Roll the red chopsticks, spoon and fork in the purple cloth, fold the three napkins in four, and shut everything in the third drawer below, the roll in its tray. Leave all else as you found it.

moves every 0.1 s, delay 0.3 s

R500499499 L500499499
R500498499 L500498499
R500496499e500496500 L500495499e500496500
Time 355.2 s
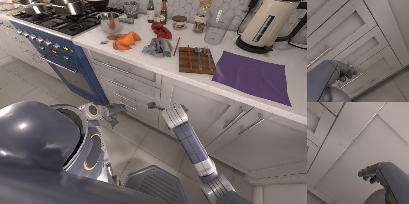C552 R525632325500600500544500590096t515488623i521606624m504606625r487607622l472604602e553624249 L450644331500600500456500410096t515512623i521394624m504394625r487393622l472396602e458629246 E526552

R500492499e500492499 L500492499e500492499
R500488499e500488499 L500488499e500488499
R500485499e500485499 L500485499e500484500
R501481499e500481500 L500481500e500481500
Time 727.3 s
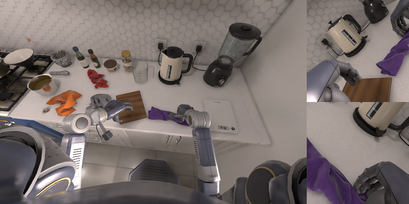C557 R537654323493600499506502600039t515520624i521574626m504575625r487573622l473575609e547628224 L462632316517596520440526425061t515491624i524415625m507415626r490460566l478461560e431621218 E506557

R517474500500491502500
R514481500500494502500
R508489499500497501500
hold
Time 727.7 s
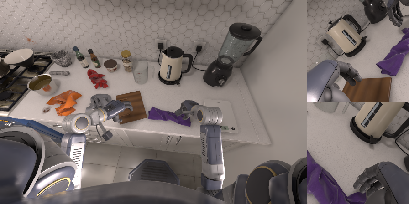C557 R542643323491600499498501600039t515520624i521574625m504574625r487575622l472577609e550629230 L462632316517596520440526425061t515491624i524415625m507415626r490460566l478461560e431621218 E506557

R500499499
hold
Rt500497500i500503500m500502500r500502500l500502500 Lt500503500i500498500m500498500
Rt500495500i500505500m500505500r500505500l500505500 L502500500500499500500
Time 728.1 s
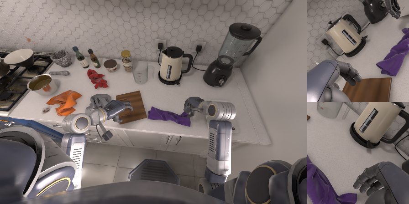C557 R545638323489599498492501600039t515520624i521574625m504574625r487575622l472577609e552629234 L462632316517596520440526425061t515491624i524415625m507415626r490460566l478461560e431621218 E506557

R501501499t500498500i500502500m500502500r500502500l500502500 L505500501499498501500i500498500
R501501499501501500500t500493500i500507500m500507500r500507500l500507500 L510501503498497501500t500503500i500497500m500497500
R501502499501502500500t500498500i500502500m500502500r500502500l500502500 L514502505497495501500t500502500
R501503499500502499500t500490500i500509500m500509500r500509500l500509499 L518504506496494501500t500505500i500495500m500495500
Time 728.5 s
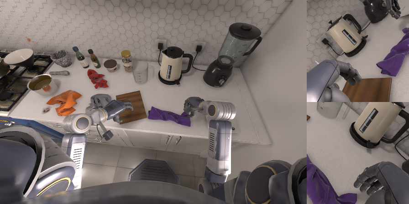C557 R545638323489599498492501600046t515516624i521577626m504578626r487578622l472580609e552629234 L462632316516597520441526424064t515493624i524414625m507413626r490460566l478461560e431621218 E506557

R502503499500502499500t500498500i500501500m500501500r500501500l501502500 L521504507496493501500t500502500i500498500m500498500
R502503499500503499500t500491500i500509500m500509500r500509500l501505499 L522505508495492501500t500505500i500495500m500495500
R502503499500503499500t500498500i500502500m500502500r500502500l500501500 L523504509495491501500t500503500i500498500m500498500
R501504499500503499500t500490500i500510500m500510500r500510499l500506498 L523504509495492502500t500506500i500495500m500495500
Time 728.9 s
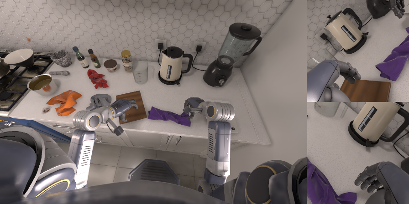C557 R546640323490599499495500600060t515509624i521584626m504584626r487585622l472588609e551629233 L470634319513598516447520417073t515497624i524409625m507409626r490460566l478461560e432624224 E506557

R501504499t500498500i500502500m500502500r500502499l500501500 L522504508496492502500t500503500i500498500m500498500
R501503499501502499500t500490500i500509500m500509500r500509500l500507498 L522504508496492501500t500505500i500495500m500495500
R502503500501503499500t500495500i500504500m500503499r500503500l500503499 L522504508495492501500t500502500i500497500
R501503499500503500500t500490499i500510499m500511499r500511500l500510496 L522504508495492501500t500505500i500495500m500494500
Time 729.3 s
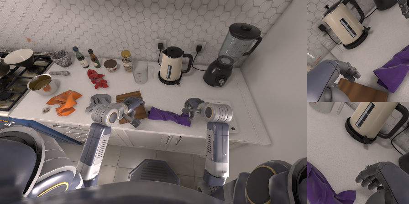C557 R547641323491600499499501600073t515503624i521591626m504591626r487592622l473591608e550629232 L479636323509599510456513411082t515502624i524405625m507405626r490460566l478461560e436627231 E506557

R501504499500503499500t500490499i500508499m500511500r500511500l499510495 L522505509495492501500
R501505499i500508498 L521506508496493502500
R501506499500502499500 L519508508497494502500i500499500
R501509499 L517513506498495501500
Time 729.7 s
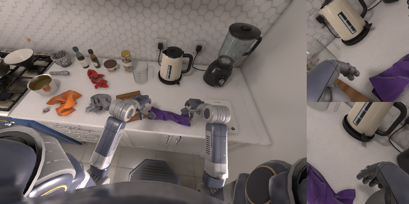C557 R547643324492600500503500600091t515494624i521600625m504600625r487601622l472599605e549629230 L488638326507600504468506406093t515507624i524400625m507400626r490460566l478461560e442629241 E506557

R500512499i500503499 L515517506498497500500
R500514499 L512521504
R500515499 L510522503
R500516499 L506522502
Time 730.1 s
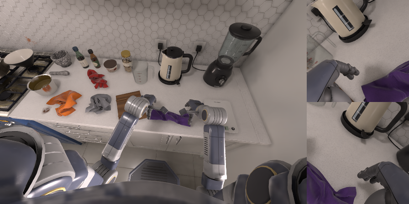C557 R548646324493600500506500600096t515487623i521602625m504606626r487607622l471605602e548629228 L496643330505600499476500403095t515508624i524398625m507398626r490460566l478461560e448629248 E506557

R500517499 L504520501
R499515499 L502517500
R499513499 L500513499
R500509499 L499509499
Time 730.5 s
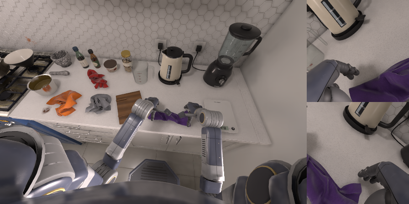C557 R548654324493600500506500600096t515487623i521605625m504606626r487607622l471605602e545628224 L500654332505600498476500403095t515508624i524398625m507398626r490460566l478461560e448629247 E506557

R500506499 L499506499
hold
L500500499
hold
